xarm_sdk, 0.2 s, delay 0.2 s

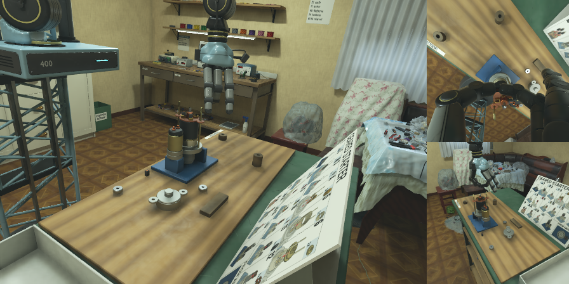R 598 178 231, 6 -6 -100, 56 -83 8, 3, tips 0 -16 157, 30 98 176, 0 11 159, -30 98 175. Base. Camera 913 -564 426, -35 86 -38, 91 41 10
arm.set_servo_cartesian([597.9, 178.3, 231.2, 175.5, -0.8, 34.0])
arm.set_gripper_position(19)
arm.move_thumb(0.0, -15.7, 157.3)
arm.move_index(30.3, 98.0, 175.5)
arm.move_middle(0.0, 11.1, 159.4)
arm.move_ring(-30.3, 98.2, 175.4)
base.move(0.0, 0.0, 0.0)

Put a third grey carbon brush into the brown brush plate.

arm.set_servo_cartesian([567.7, 129.2, 233.8, 175.2, -0.4, 35.8])
arm.set_gripper_position(0)
arm.move_thumb(0.0, -9.2, 154.2)
arm.move_index(30.3, 97.9, 175.6)
arm.move_middle(0.0, 1.4, 153.6)
arm.move_ring(-30.3, 98.1, 175.5)
